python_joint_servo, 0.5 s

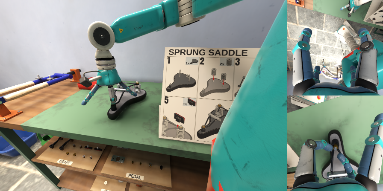R joints 76 57 -85 105 -94 72 -90, 440 -229 78, -1 1 -100, 89 -45 -1, 20, tips 0 -17 111, 96 0 109, 0 16 111, -94 0 111. L joints 134 21 -82 43 -51 113 -32, 420 -9 525, 0 0 -100, 0 -100 0, 126, tips 0 73 123, 73 0 123, 0 -73 123, -73 0 123. Torso joints 516. Base. Head -49 29. Camera 136 -68 277, 58 -66 -48, -75 -66 0
right.servo_j([1.324, 0.992, -1.490, 1.831, -1.641, 1.261, -1.563])
right.gripper.move(0.020)
right.move_thumb(0.000, -0.017, 0.111)
right.move_index(0.096, 0.000, 0.109)
right.move_middle(0.000, 0.016, 0.111)
right.move_ring(-0.094, 0.000, 0.111)
left.servo_j([2.340, 0.360, -1.438, 0.749, -0.894, 1.965, -0.565])
left.gripper.move(0.126)
left.move_thumb(0.000, 0.073, 0.123)
left.move_index(0.073, 0.000, 0.123)
left.move_middle(0.000, -0.073, 0.123)
left.move_ring(-0.073, 0.000, 0.123)
torso.move(0.516)
base.move(0.000, 0.000, 0.000)
head.move(-0.849, 0.498)

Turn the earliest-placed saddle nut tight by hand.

right.servo_j([1.304, 0.978, -1.500, 1.821, -1.664, 1.244, -1.559])
right.move_thumb(0.000, -0.016, 0.111)
right.move_index(0.095, 0.000, 0.109)
right.move_ring(-0.095, 0.000, 0.109)
left.servo_j([2.340, 0.360, -1.438, 0.750, -0.893, 1.965, -0.564])
